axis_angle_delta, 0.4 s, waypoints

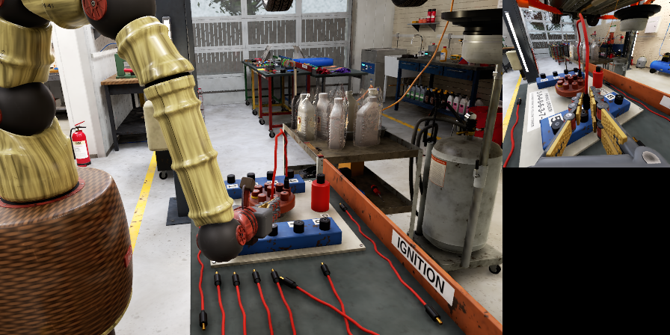R 552 16 144, 39 89 -23, 92 -40 3, 14. Base. Camera 479 -814 548, 3 94 -34, 100 -5 -4

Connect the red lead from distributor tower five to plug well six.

position: 0.5 2.4 -1.4; rotation: 0.98 -0.14 -0.16 3.1; gripper: 0.0
base: 0.0 0.0 0.0
